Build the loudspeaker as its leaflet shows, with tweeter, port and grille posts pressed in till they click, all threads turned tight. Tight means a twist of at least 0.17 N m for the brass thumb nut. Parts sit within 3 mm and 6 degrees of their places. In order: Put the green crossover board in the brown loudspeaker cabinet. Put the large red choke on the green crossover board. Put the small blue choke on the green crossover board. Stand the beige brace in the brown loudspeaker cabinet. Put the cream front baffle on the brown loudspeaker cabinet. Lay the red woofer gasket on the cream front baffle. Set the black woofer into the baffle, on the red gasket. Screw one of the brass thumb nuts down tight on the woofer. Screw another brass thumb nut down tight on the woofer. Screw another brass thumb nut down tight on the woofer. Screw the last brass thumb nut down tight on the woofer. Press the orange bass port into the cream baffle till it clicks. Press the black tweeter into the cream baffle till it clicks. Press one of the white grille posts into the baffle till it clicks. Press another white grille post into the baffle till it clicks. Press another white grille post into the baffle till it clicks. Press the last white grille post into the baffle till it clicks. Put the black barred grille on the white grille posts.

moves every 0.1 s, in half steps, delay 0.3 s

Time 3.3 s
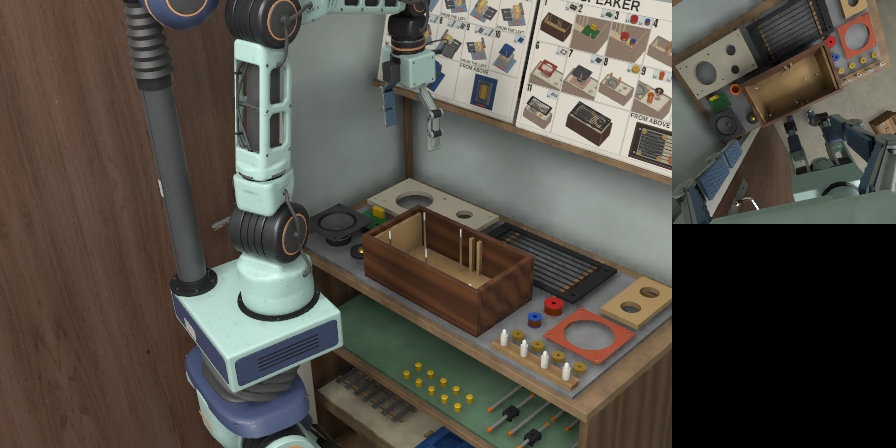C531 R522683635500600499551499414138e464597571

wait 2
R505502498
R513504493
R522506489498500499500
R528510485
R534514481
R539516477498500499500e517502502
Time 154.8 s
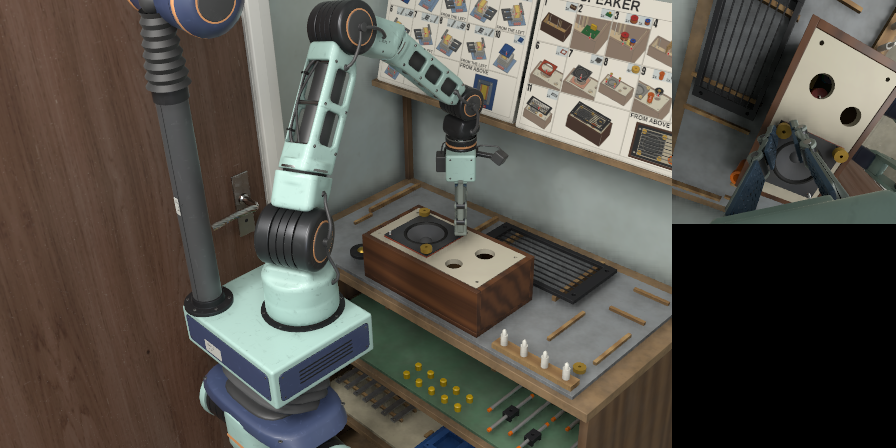C531 R547738642500600500469500405024e492614602

R501498498500606500500
R501498498500600500500
R501498498498588499500
R501498498497572500500
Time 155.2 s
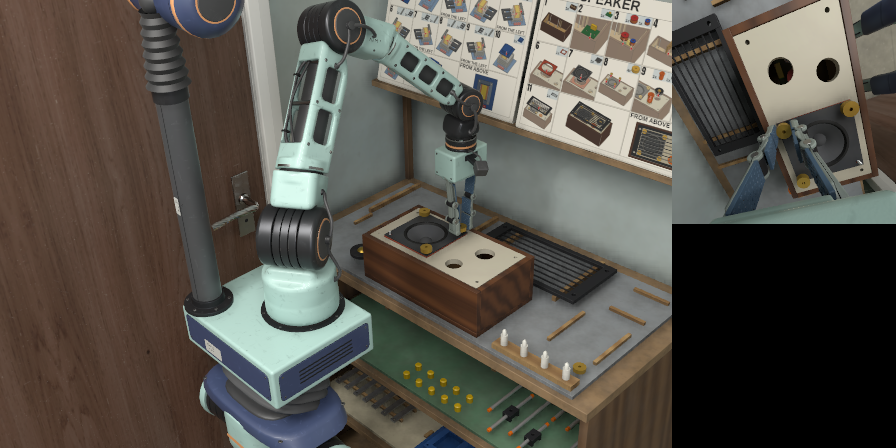C531 R548738642500600500410500456024e487616606

R501498498499540502500
R501498498500514500500e492504507
hold
hold
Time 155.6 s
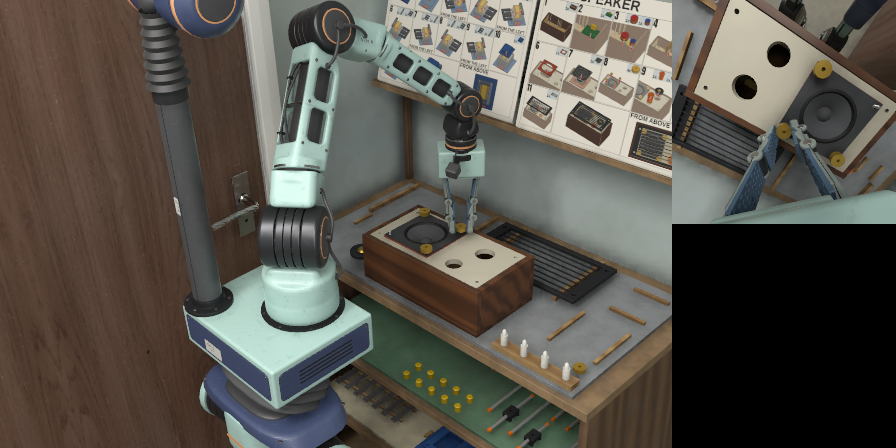C531 R548738642500600499401500514024e484618610

R501498498500500500510
R501498498500500500507
hold
hold
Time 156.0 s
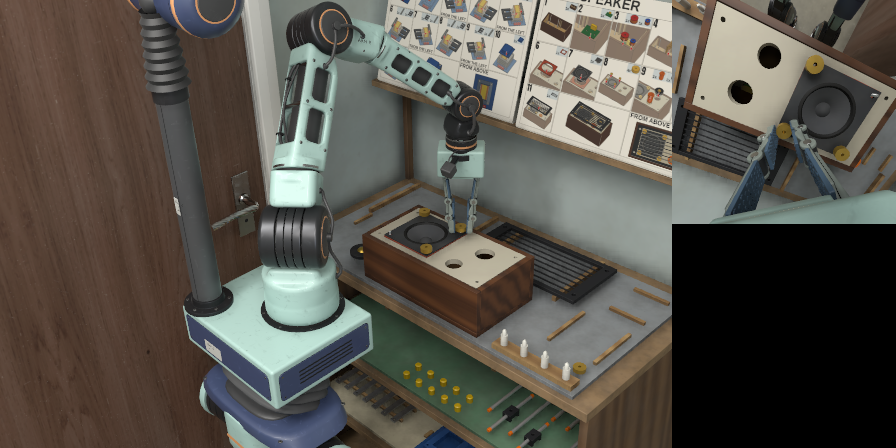C531 R548738642500600500401500517024e483618611

R499502502500494500500
R497500500500470500500
R498500499500444500500
R500500500500418500500
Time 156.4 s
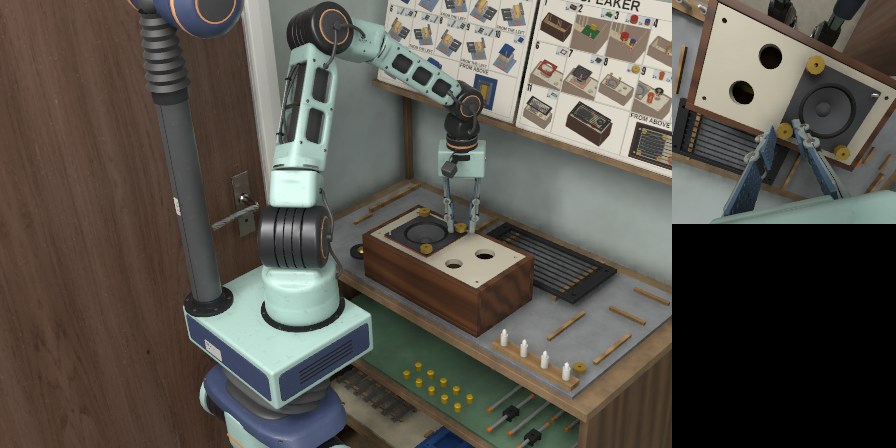C531 R548737642500600500401500516031e483618610

R500500500500400500500
R500498500500392500500
R500498500500392500500
R500500500500394500500
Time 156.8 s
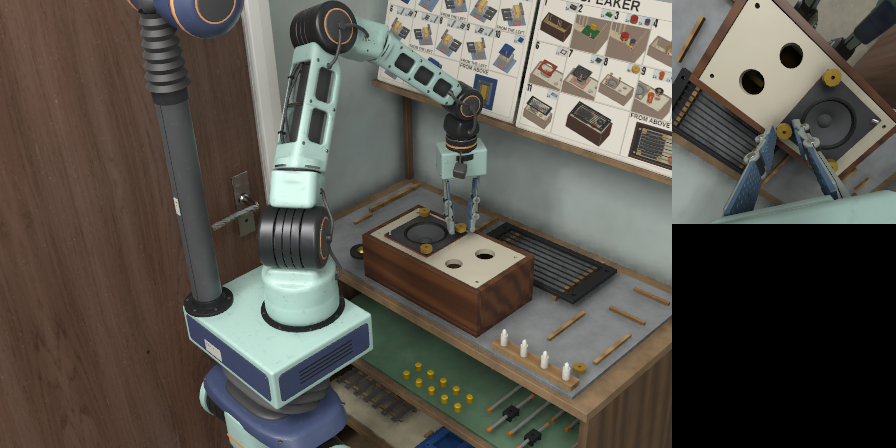C531 R548738642500600499405500470031e487616607

R500500500500394500500
R500500500500392500500
R500500500500394500500
R500500500500392500500
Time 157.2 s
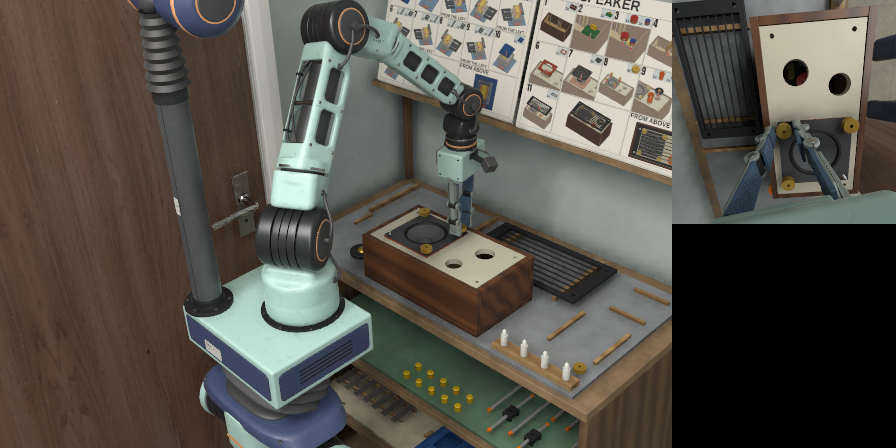C531 R548738642500600499456499410031e492614601

R498500499500394500500
R500500500500392500500
R500500500500394500500
R500500500500394500500
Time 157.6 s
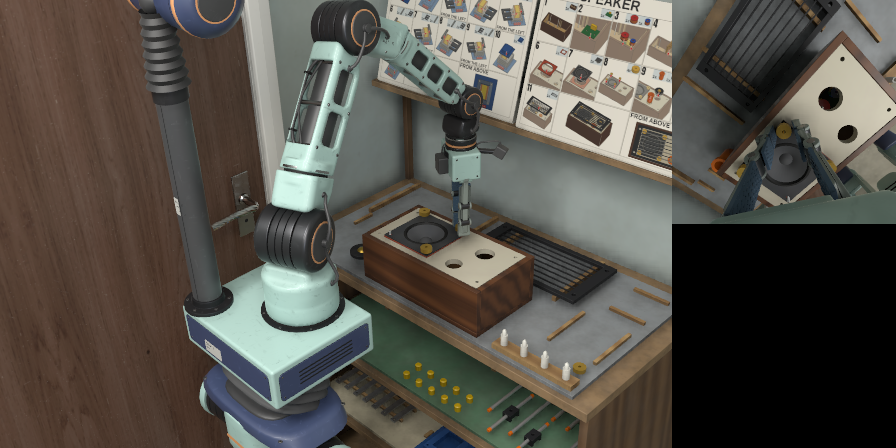C531 R548738642501600499535499406031e497612597

R500500500499392502500
R500500500499392502500
R500500500500392500500
R500500500502390501500
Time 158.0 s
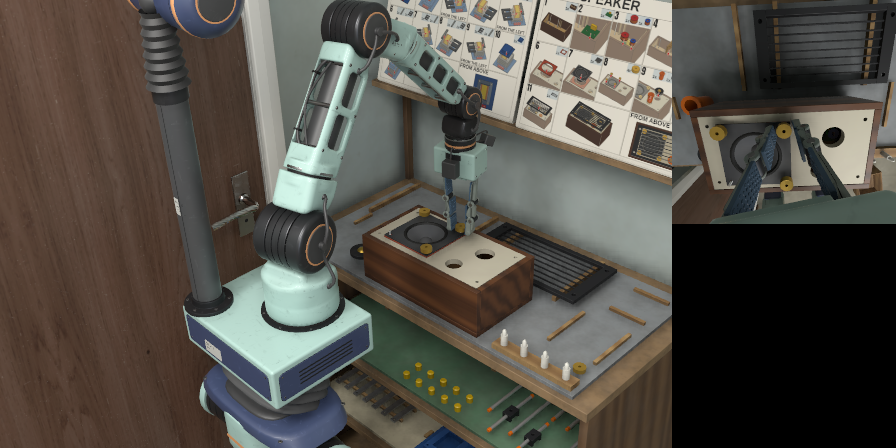C531 R547738642501600499595499469031e501612593

R500500500502394501500e517500485
R500500500500394500500
R500500500500392500500
R500500500500394500500
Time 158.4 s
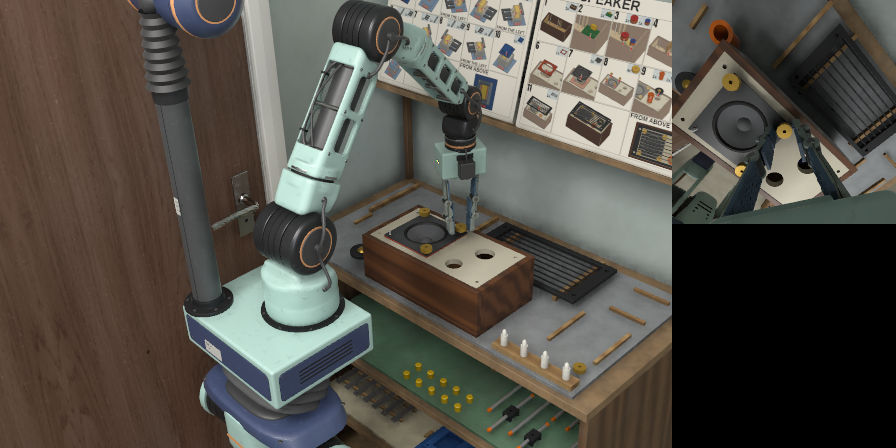C531 R548738642500600500588500547031e506612589

R500500500500392500500
R498500499500392500500
R500500500500392500500
R500500500500392500500
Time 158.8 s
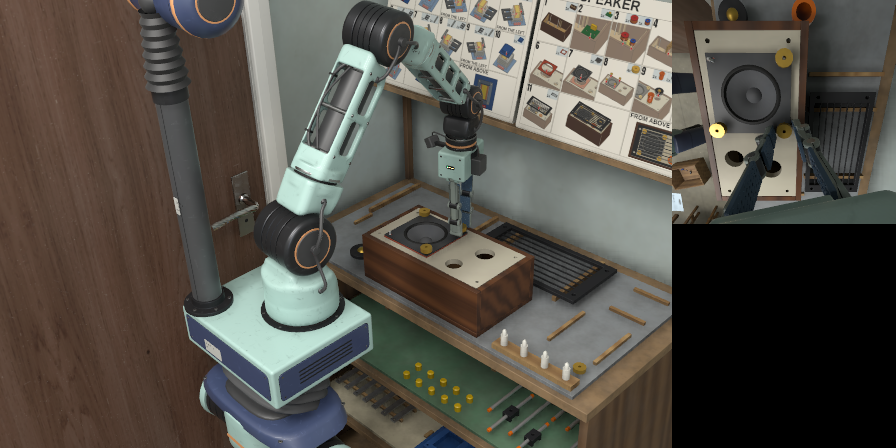C531 R547738642500600499527501596031e510613585

R500500500500396500500
R500500500500408500500
R500500500500432500488
R500500500500486500500
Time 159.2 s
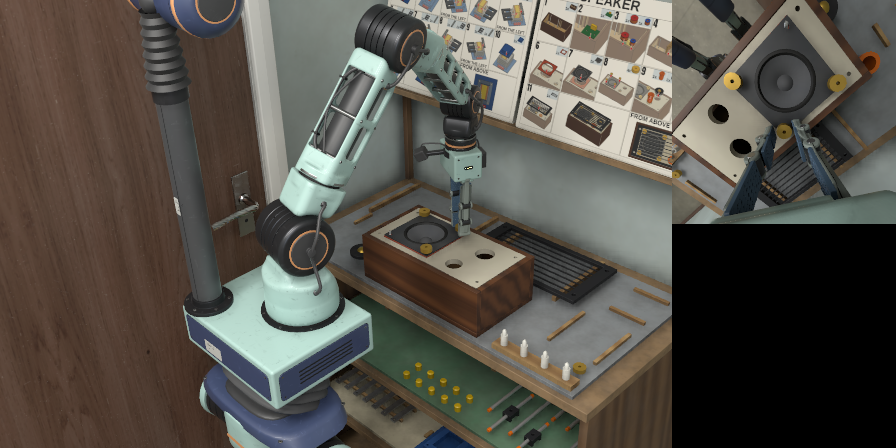C531 R547738642501600499450501587031e515614581

R500500500500542500500
R500500500500582500500
R500500500500600500500
R500500500500608500493
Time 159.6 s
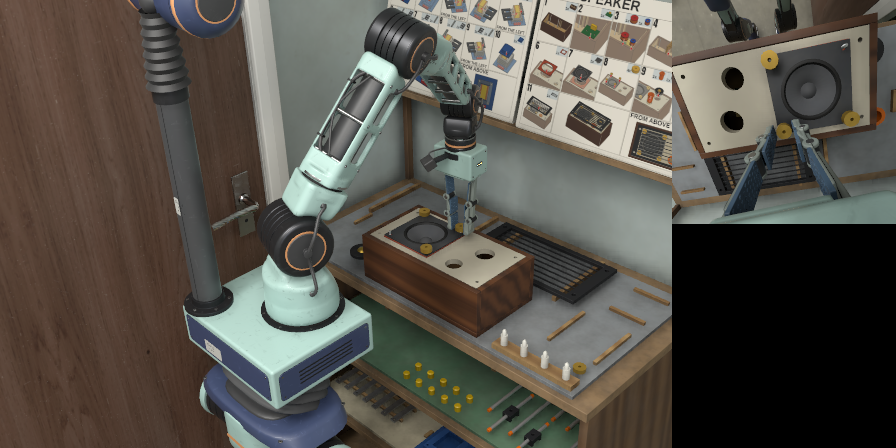C531 R547738642501600499439501579024e516614580

R500500500500610500504
R500500500500610500500
R501500498500608500500
R501500498500608500500
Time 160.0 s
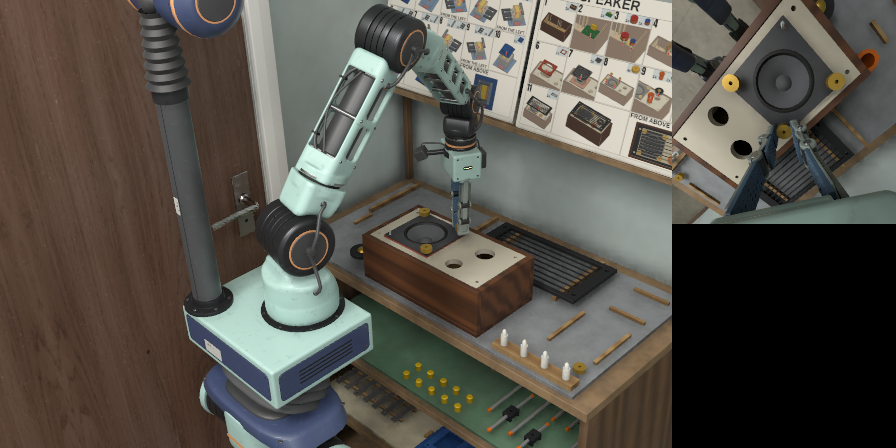C531 R547738642500600499501501600024e511613584

R501500498500608500500
R501500498498608499500
R500500497498610499500
R500500497498610499500e472498524
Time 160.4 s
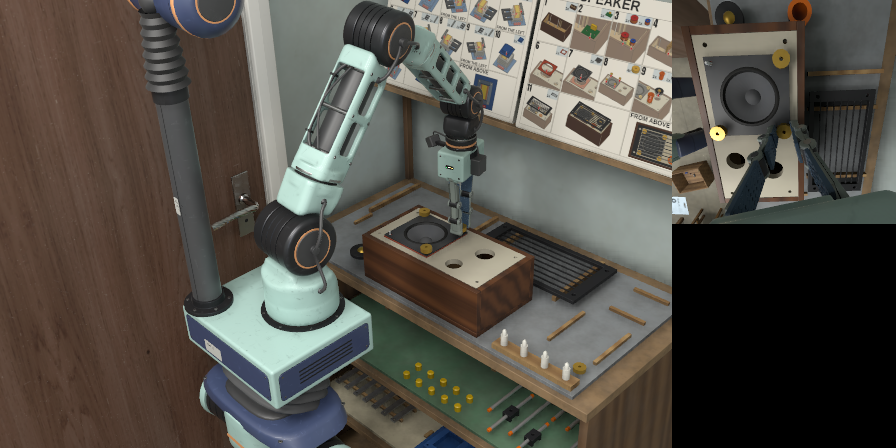C531 R547738642500600500572500569024e507612588

R500500497500608500500
R500500497500608500500
R500500497500606500500
R498500499499608502500
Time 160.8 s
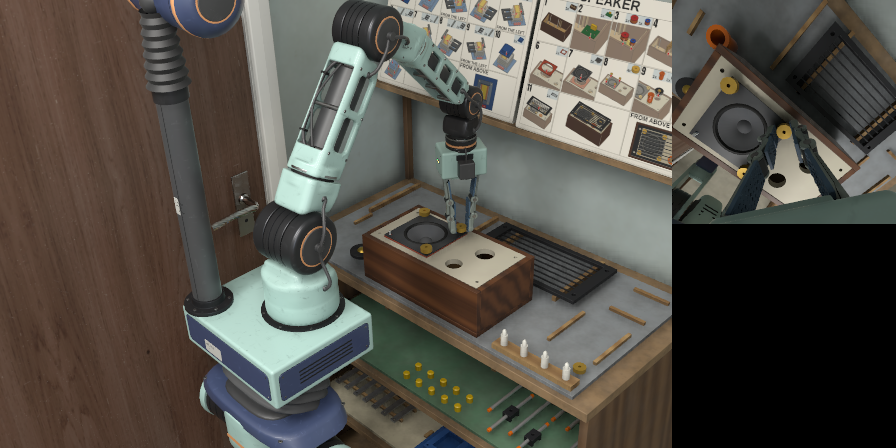C531 R548738642500600500600500494024e502612592

R498500499499606502500
R498500499499608502500
R498500499500608500500
R498500499500606500500
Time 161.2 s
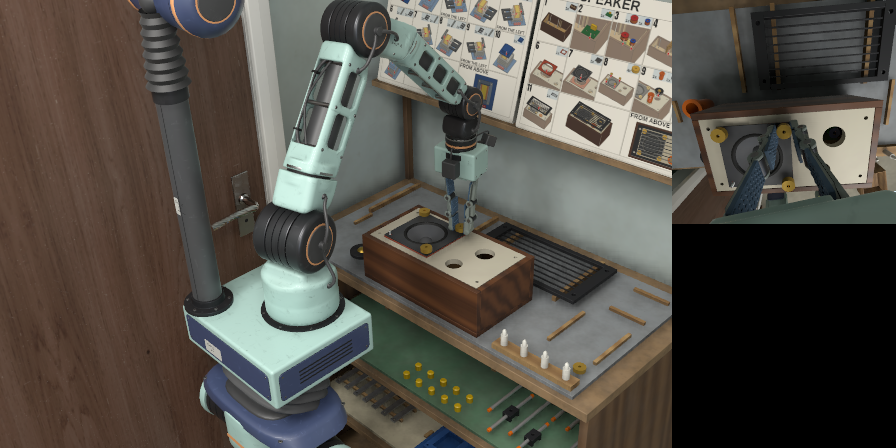C531 R548738642500600500558500419024e498612596

R498500499500610500500
R498500499500608500500
R498500499499606502500e472510527
R497500500499606502500
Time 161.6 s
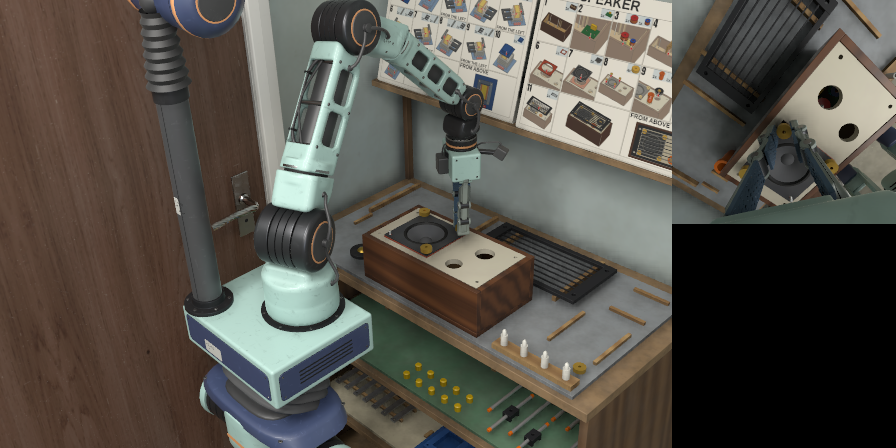C531 R548738642500600500480500402024e493613600

R497500500498608499500
R499500502498608499500
R499500502500606500500
R499498502500592500500
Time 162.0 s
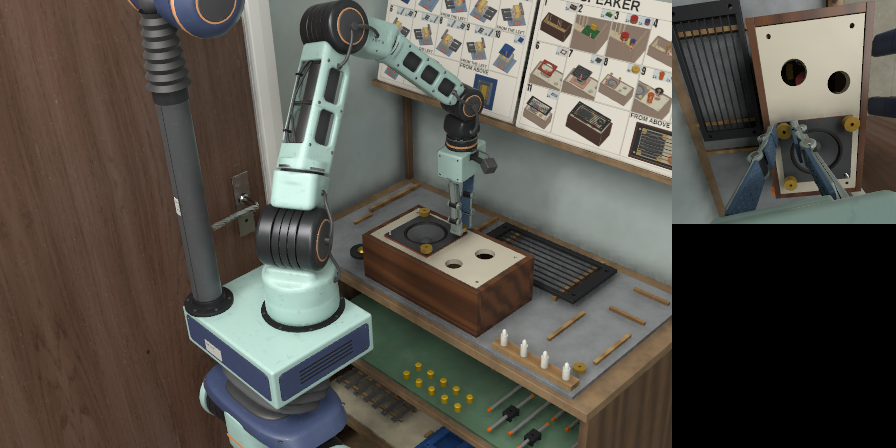C531 R548738642500600500416500446024e488615606

R499498502500574500500
R500498500500542500500
hold
R500498500500502500500
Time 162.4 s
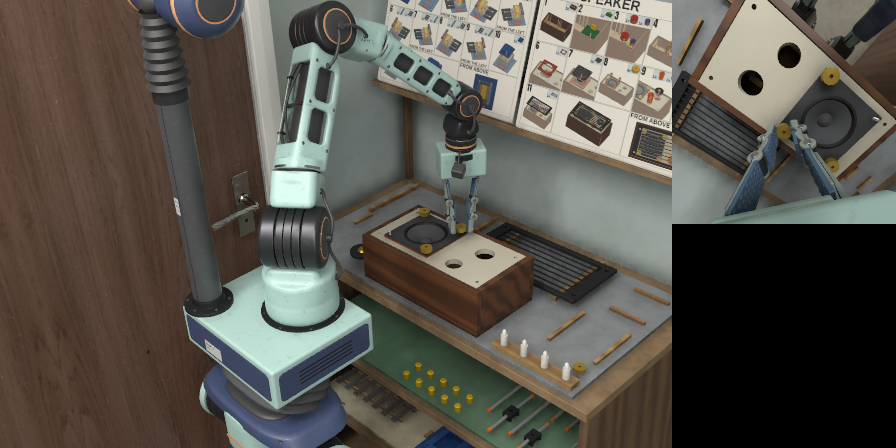C531 R548738642500600499400500505024e483618610

hold
hold
R500498500500500500510
R500498500500500500507
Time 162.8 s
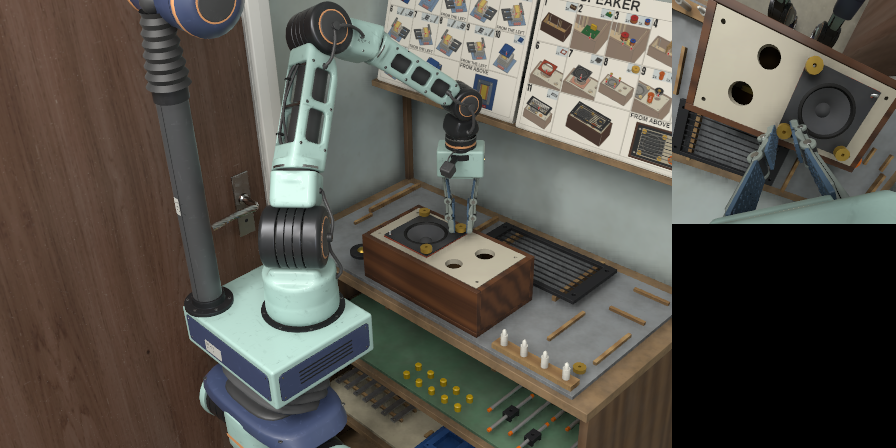C531 R548738642500600499402500517024e483618610

R500500500
hold
R500500500500494500500
R500500500500470500500
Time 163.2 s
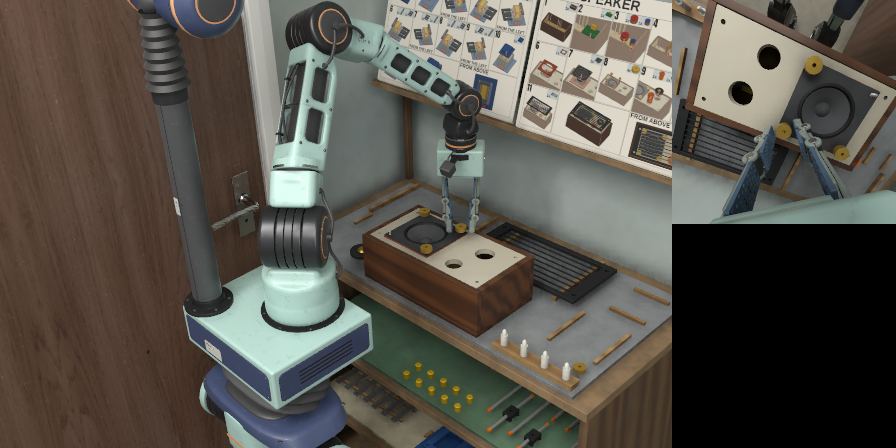C531 R548737642500600499402501518031e483618610

R500500500500442500500
R500500500500416500500
R500500500500400500500
R500500500500394500500
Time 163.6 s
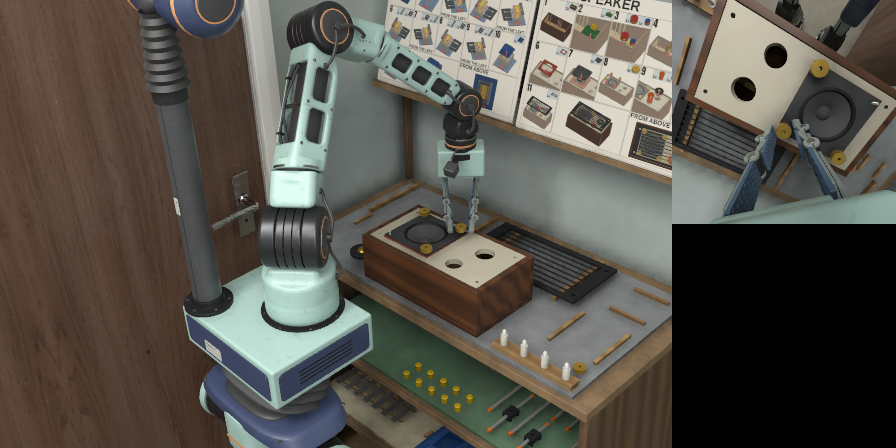C531 R548737642501600499401500487031e484617609

R500500500500394500500
R500500500500394500500
R500500500500392500500
R500500500500392500500
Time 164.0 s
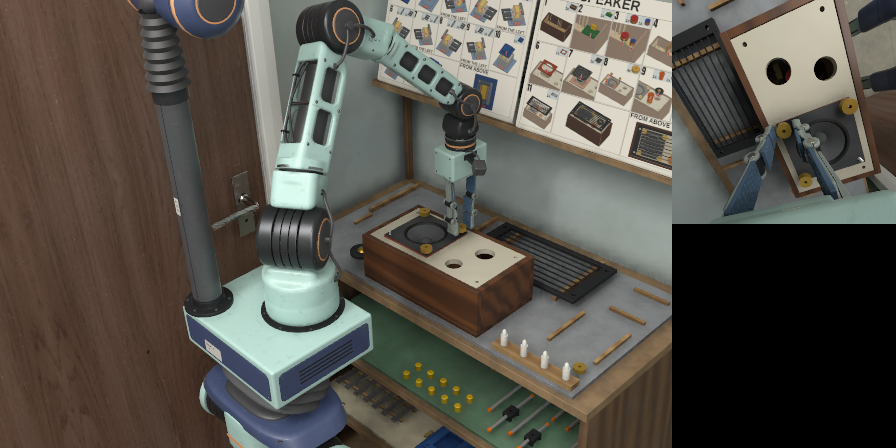C531 R547738642501600499431500427031e489614604

R500500500499392502500
R500500500499394502500
R500500500500392500500
R500500500502392501500
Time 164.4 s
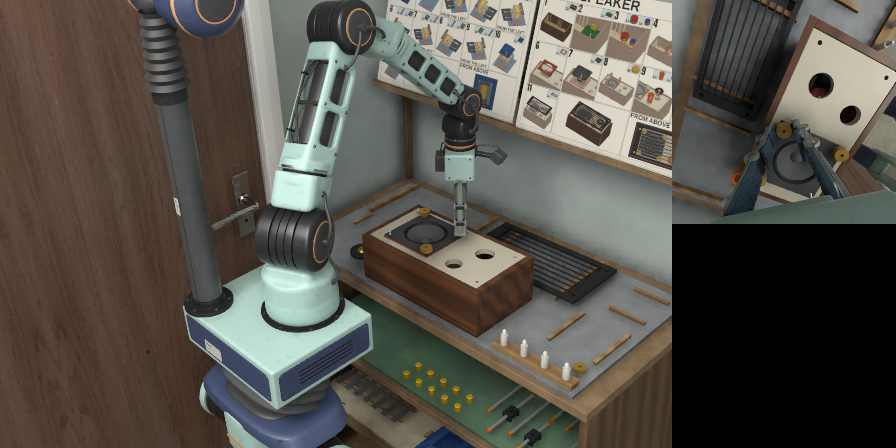C531 R547738642500600499515499401031e494613599

R500500500500392500500
R501500498500394500500
R500500500500392500500
R500500500500392500500
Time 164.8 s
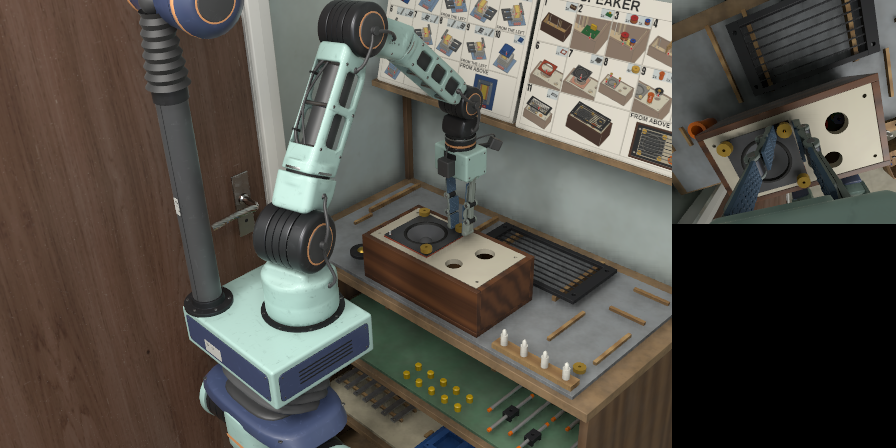C531 R548738642500600499575499434031e499612595

R500500500500392500500e515500487
R500500500500392500500
R500500500500390500500
R500500500500392500500
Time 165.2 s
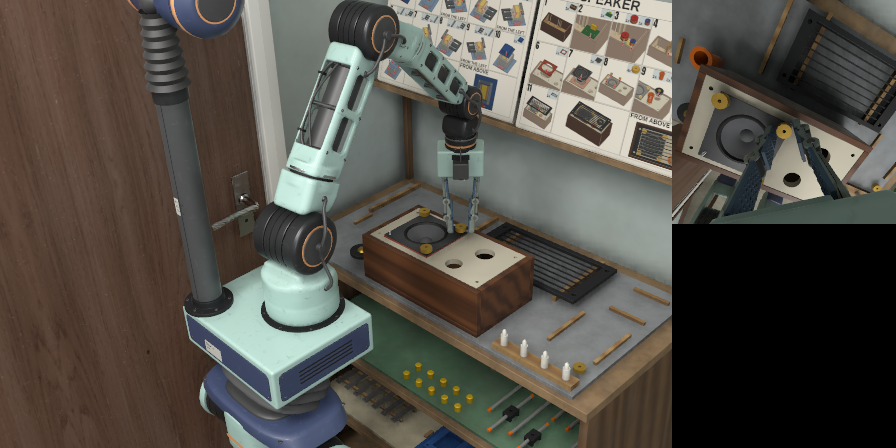C531 R547738642501600499598500519031e503612591

R500500500500394500500
R500500500500392500500
R500500500499394502500
R500500500499394502500
